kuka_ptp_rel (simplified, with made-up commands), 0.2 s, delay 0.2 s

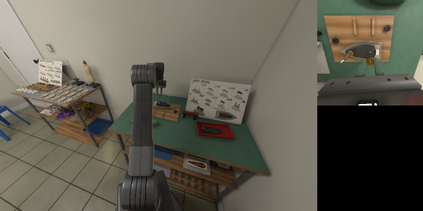R joints 17 52 41 0 87 -169, 678 -256 136, 0 1 -100, 47 88 0, 22. Torso joints 346. Camera -84 -26 603, 77 -23 -60, -28 -96 0

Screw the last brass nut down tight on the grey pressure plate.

PTP_REL {A1 0.06, A2 1.05, A3 2.01, A4 0.00, A5 -3.06, A6 -0.07}
GRIP(0.5)
